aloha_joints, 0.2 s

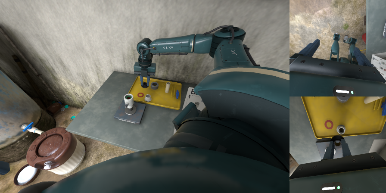R joints 98 71 -109 96 -89 79 -104, 443 -415 930, 0 0 -100, -79 -61 0, 24. L joints 101 49 -76 130 -70 102 -96, 313 162 1096, 0 0 -100, 0 -100 0, 110. Torso joints 412. Base. Head -45 46. Camera 86 -57 1341, 49 -49 -72, -71 -71 0
[1.761, 0.856, -1.320, 2.264, -1.215, 1.786, -1.678, 1.00, 1.713, 1.246, -1.903, 1.677, -1.548, 1.371, -1.810, 0.22, 0.412, 0.000, 0.000, 0.000, -0.784, 0.803]

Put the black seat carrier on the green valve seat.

[1.765, 0.856, -1.318, 2.263, -1.211, 1.788, -1.678, 1.00, 1.771, 1.188, -1.865, 1.805, -1.524, 1.450, -1.629, 0.00, 0.411, 0.000, 0.000, 0.000, -0.783, 0.803]
